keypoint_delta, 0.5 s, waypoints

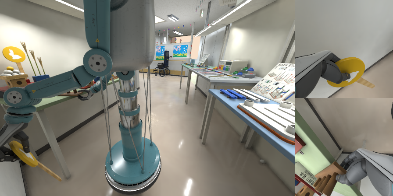R -582 291 860, -99 -14 3, -14 99 0, 26, tips 15 27 124, 21 68 126, 4 68 126. L -481 337 303, 9 98 17, 55 -19 81, 4, tips 16 -37 124, 22 -55 126, 5 -56 125. Base. Camera 1036, -1 37 93, 100 1 0

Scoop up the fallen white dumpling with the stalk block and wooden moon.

R498500500498510501500490501t500505500i500494500m500494500 L500500500498500496503499504t503478491i498515493m500507497
